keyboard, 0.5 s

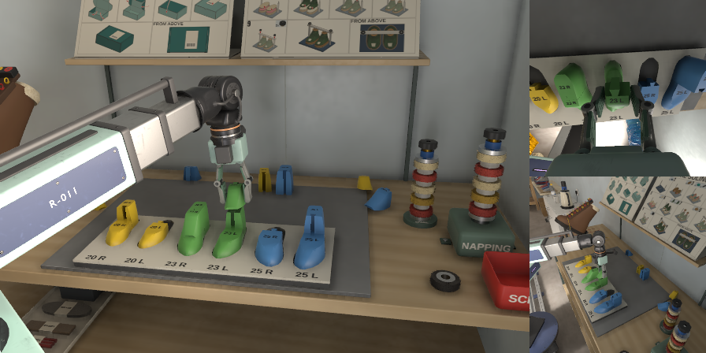R -75 416 945, 9 100 -2, 98 -9 -18, 42. Base. Camera 532, -1 37 93, 100 2 0

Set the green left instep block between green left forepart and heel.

> a3 f5 s18 l1 x11
